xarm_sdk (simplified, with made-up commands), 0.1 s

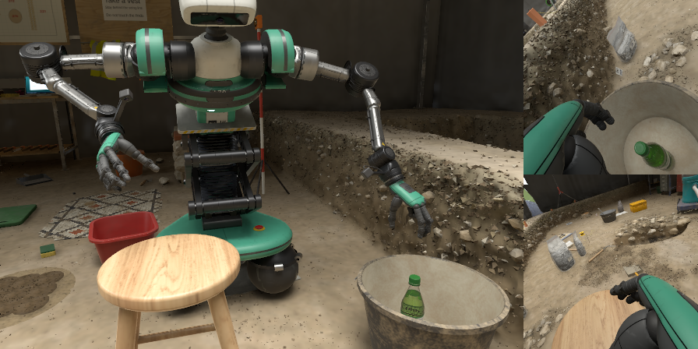R 544 -235 620, 40 67 -62, 86 -52 0, 96, tips 15 -11 123, 21 102 125, 4 104 125, -13 105 122, -28 103 103. L 515 487 386, -1 0 -100, -90 -44 1, 75, tips 15 -2 124, 24 -92 125, 6 -92 125, -10 -40 66, -21 -39 59. Camera 1375 -143 795, -95 22 -23, 23 97 -3
right.set_servo_cartesian([544.2, -234.9, 619.9, -179.7, -51.5, 58.7])
right.set_gripper_position(850)
right.move_thumb(14.6, -10.7, 123.4)
right.move_index(21.3, 102.1, 125.5)
right.move_middle(3.8, 104.2, 125.4)
right.move_ring(-12.8, 104.9, 121.9)
right.move_little(-27.7, 103.0, 103.0)
left.set_servo_cartesian([515.2, 486.9, 386.4, 179.5, 0.4, -63.9])
left.set_gripper_position(668)
left.move_thumb(15.0, -1.8, 124.4)
left.move_index(23.8, -92.3, 125.3)
left.move_middle(6.0, -92.2, 125.1)
left.move_ring(-9.5, -40.4, 65.5)
left.move_little(-21.1, -38.7, 59.3)

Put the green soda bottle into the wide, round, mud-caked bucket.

finish()
